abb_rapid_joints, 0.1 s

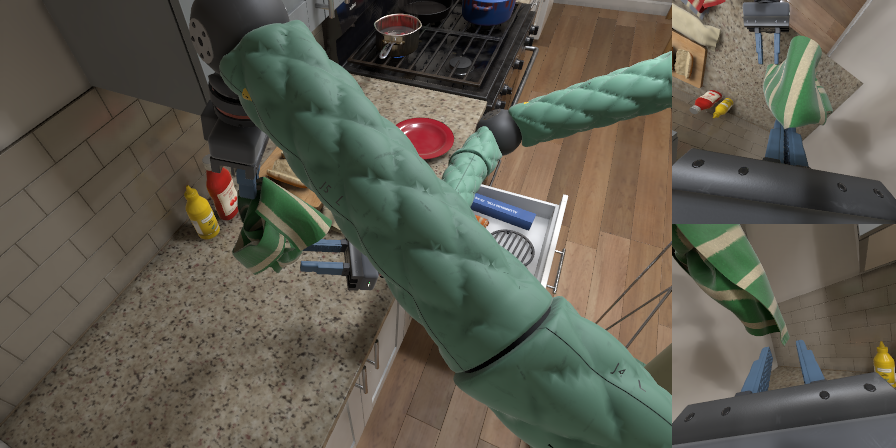R joints 53 20 -68 96 -45 -57 88, 933 73 741, 96 14 24, 14 -99 0, 34. L joints 97 27 -72 73 82 -102 -140, 968 136 982, 21 -2 -98, 8 100 -1, 3. Torso joints 866. Base. Camera 796 518 1366, 11 -64 -76, -99 -7 -8
T_ROB_R: MoveAbsJ [53.1,20.3,-68.1,96.4,-44.9,-57.0,87.6], vmax, fine, tool0;
T_ROB_R: g_MoveTo 34.2;
T_ROB_L: MoveAbsJ [97.1,26.8,-72.3,72.9,81.7,-102.1,-139.8], vmax, fine, tool0;
T_ROB_L: g_MoveTo 3.4;
Set_torso [865.9];
Set_base [0.0,0.0,0.0];

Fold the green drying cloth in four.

T_ROB_R: MoveAbsJ [54.0,18.0,-68.1,92.6,-47.4,-58.6,89.2], vmax, fine, tool0;
T_ROB_L: MoveAbsJ [97.1,26.8,-72.3,72.9,81.6,-102.1,-139.8], vmax, fine, tool0;
T_ROB_L: g_MoveTo 1.0;
Set_torso [866.8];
Set_base [0.1,0.0,0.0];
